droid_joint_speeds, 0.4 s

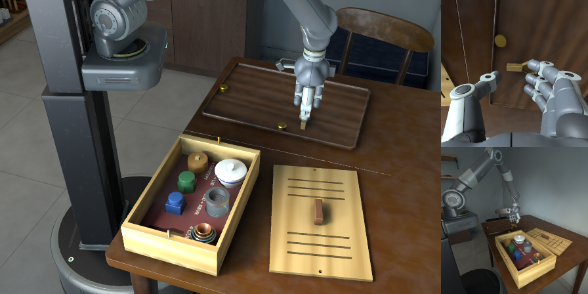R joints 23 41 27 106 -37 45 -72, 593 -8 78, 1 3 -100, 19 98 3, 49, tips 0 -39 176, 30 35 178, 0 34 178, -30 34 178. Torso joints 731. Base. Camera 357 -1231 936, -1 77 -64, 100 2 1

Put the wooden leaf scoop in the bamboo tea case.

[-0.06, 0.13, -0.08, -0.01, -0.03, -0.14, 0.12, 0.69, 0.000, 0.001, 0.000, 0.000, 0.000, -0.003, 0.000, 0.003, 0.000, 0.000, 0.003, 0.000, 0.000, 0.000, 0.000, 0.000]
